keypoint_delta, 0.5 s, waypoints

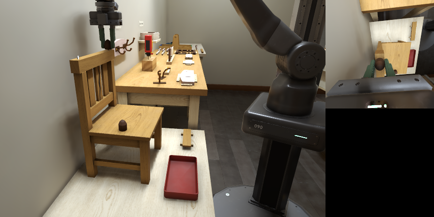R -213 89 902, 0 100 0, 99 0 -12, 27. Base. Camera 531, 0 37 93, 100 -1 0

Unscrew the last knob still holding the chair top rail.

R500500500503501538497500462 B500500500
